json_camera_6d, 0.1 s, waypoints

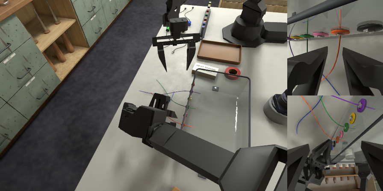R 111 -93 580, 8 98 18, 99 -7 -8, 66. L 94 81 558, 63 12 77, -25 97 6, 19. Camera 561, -8 -61 -79
{"right": {"position": [0.111, -0.093, 0.580], "rotation": [0.070, -0.187, 0.980, 0.994, -0.069, -0.084], "gripper": 0.066}, "left": {"position": [0.094, 0.081, 0.558], "rotation": [0.734, 0.224, -0.641, -0.246, 0.968, 0.056], "gripper": 0.019}}

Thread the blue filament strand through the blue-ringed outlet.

{"right": {"position": [0.112, -0.094, 0.580], "rotation": [0.076, -0.194, 0.978, 0.993, -0.073, -0.092], "gripper": 0.066}, "left": {"position": [0.061, 0.077, 0.554], "rotation": [0.694, 0.350, -0.630, -0.380, 0.920, 0.092], "gripper": 0.021}}
